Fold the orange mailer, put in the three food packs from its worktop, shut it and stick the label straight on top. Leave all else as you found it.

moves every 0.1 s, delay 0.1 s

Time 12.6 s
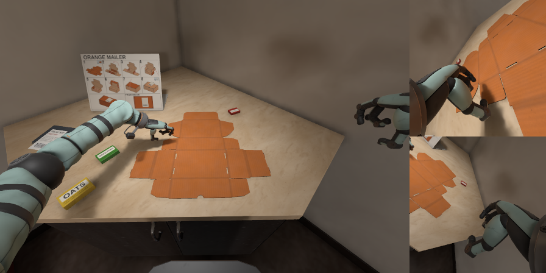C544 R584555312500600500500500600030t512510591i513568591m506536563e614501221 L452622376513599505408514464030t512490591i513432591m505463563e405573299 E500541

R501497503501498500500
R503495509502496500500 L500498499
R504492515504494500500e515515514
R506491521505491500500e519522519
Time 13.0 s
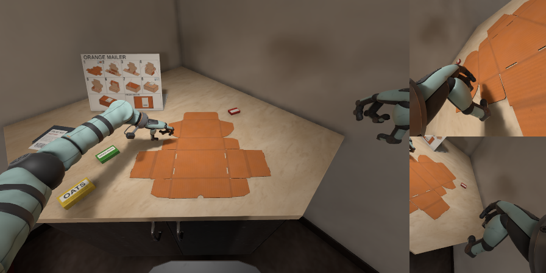C544 R585553316500600503494497600030t512510591i513568591m506536563e618505225 L452622376513599505408514464030t512490591i513432591m505463563e406573299 E500541

R509491527506489500500e521527524
R510492533507489500500e522532529
R511494538508488500500e521538535
R512499541509487500500e518544540
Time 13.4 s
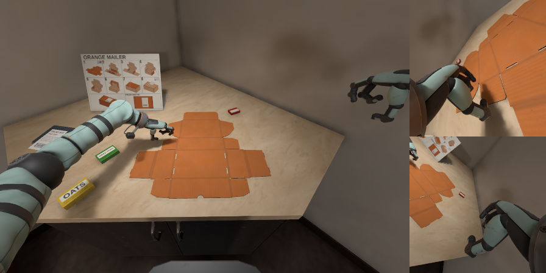C544 R588550329498599511479489597030t512510591i513568591m506536563e624514233 L452622376513599505408514464030t512490591i513432591m505463563e405573299 E500541

R511506545508487500500e513549544
R508514548507486500500e506552549
R503524550506486500500e498555552
R496533550505486499500e488556554
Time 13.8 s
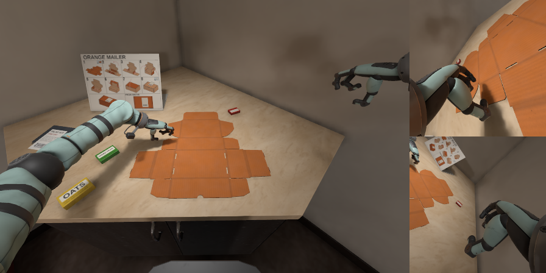C544 R593555350494598520459479589030t512510591i513568591m506536563e630535253 L452622376513599505408514464030t512490591i513432591m505463563e405573299 E500541

R487543548503486498500e479555553
R476550544501485498500e470552551
R465556539500484498500e462548548
R455559532499483498500e456543543
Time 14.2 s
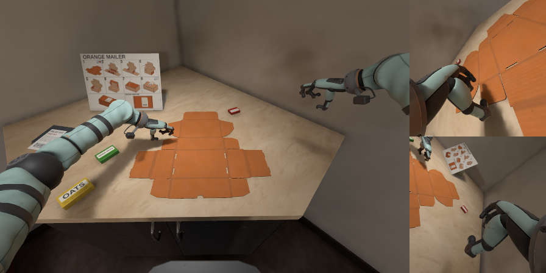C544 R585575371490597520440478576030t512510591i513568591m506536563e621558275 L452622376513599505408514464030t512490591i513432591m505463563e405573298 E500541

R447559524498482498500e451538538
R441557515497481498500e449532532
R438553507497481498500e449527526
R440546501498482498500e452521520
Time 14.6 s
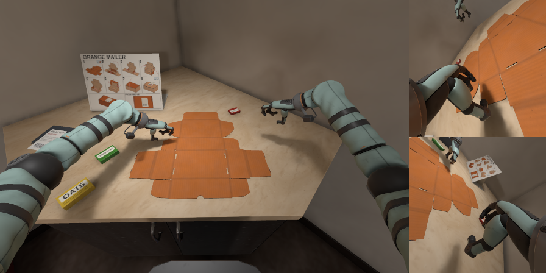C544 R558605381487598511418483554030t512510591i513568591m506536563e596578294 L452622376513599505408514464030t512490591i513432591m505463563e405573298 E500541

R445539496498484498500e456515515
R453531492498486499500e462511511
R463522491498489499500e470507507
R475514493499493499500
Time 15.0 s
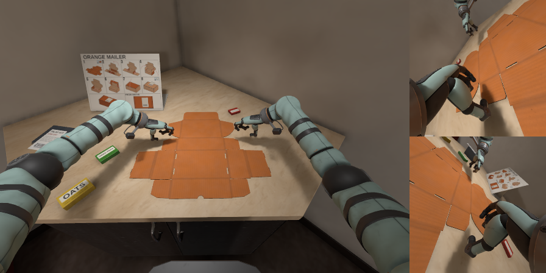C544 R539619379487599506408485537030t512510591i513568591m506536563e583583298 L453622376513599505408514464030t512490591i513432591m505463563e405573298 E500541

R486506495500496500500
R495501497
hold
hold
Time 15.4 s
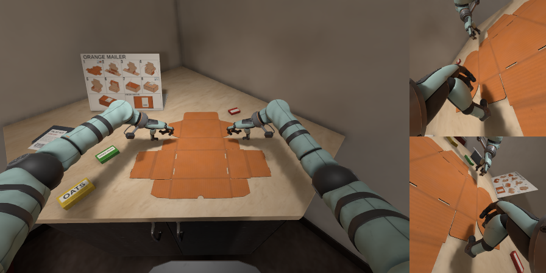C544 R534622377487599505406486532030t512510591i513568591m506536563e577585299 L453622376513599505408514464030t512490591i513432591m505463563e405573298 E500541

R501498498
hold
R500502499 L500502499
R500515499 L500515499
R499525499 L501525500
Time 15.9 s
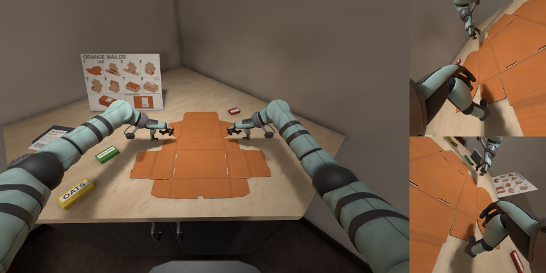C544 R534623377487599505406486532030t512510591i513568591m506536563e577585299 L452623376513599505408514464030t512490591i513432591m505463563e405573298 E500541

R498522500 L502522500
R499513499 L502514499
R499505498 L501505498
Rt501500500
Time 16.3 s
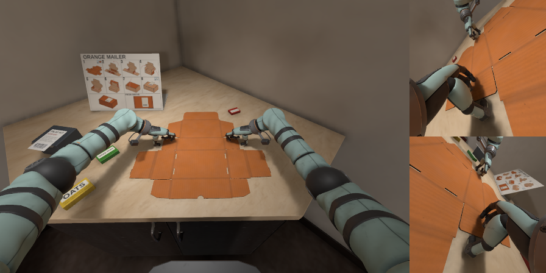C544 R533632378487599505406486532030t512510591i513568591m506536563e574587299 L453632376513599505408514464030t512490591i513432591m505463563e410578298 E500541

Lt501500500
hold
L501500499
R495500499t502500500 L505500499t501500500
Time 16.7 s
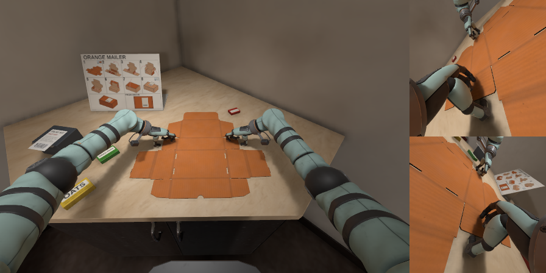C544 R533632378487599505406486532030t512510591i513568591m506536563e573587300 L453632377513599505408514464030t512490591i513432591m505463563e410578299 E500541

R491500499 L509499499
R493500499t502500500 L507499499
R497499498 L504498499
R498497498 L503496499t502499500
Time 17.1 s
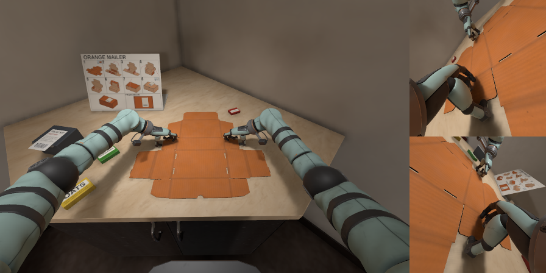C544 R531632378487599505406487532031t512509591i513568591m506536563e572586300 L455632377512599505408513464031t512491591i513432591m505463563e411578299 E500541

R498494498 L503493498
R497490498 L503489498
R496486498t502502499 L504486498t502497499
R495482498501500502500t502503499 L507482498501500498500e498492503
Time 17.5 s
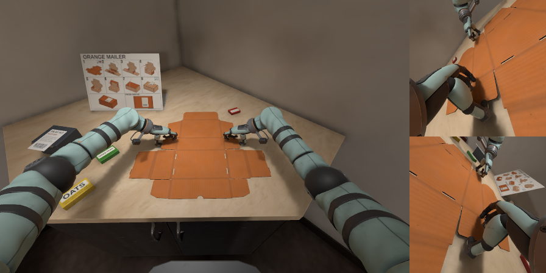C544 R531630378487599505406486532032t513508591i513568591m506536563e573587299 L455630376512599505408513464032t513492592i513432591m505463563e410577299 E500541

R492479498501500504500 L510479498502500495500
R486476498502502508500t502504499 L514476499503498492500t502496498
R482476499504505511500t502504498 L519476500504495489500
R477480500505508513500t503505498 L524479500505492487500t502496498
